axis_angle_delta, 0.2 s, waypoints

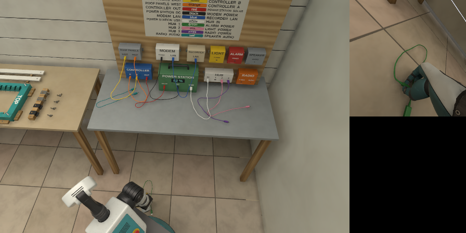R 236 -335 17, -14 9 -99, 60 -79 -15, 0, tips 15 38 124, 16 57 126, 6 44 67, -10 40 59, -21 40 53. Base. Camera -294 77 2168, 32 -51 -80, -83 -55 1

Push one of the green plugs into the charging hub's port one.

position: -0.2 0.3 -0.1; rotation: 0.89 0.46 -0.03 0.6; thumb: 0.1 1.0 -0.3; index: 0.2 -1.4 -0.5; middle: 0.0 0.0 -0.3; ring: 0.0 0.1 -0.1; little: 0.0 0.0 -0.1
base: 0.0 0.0 0.0
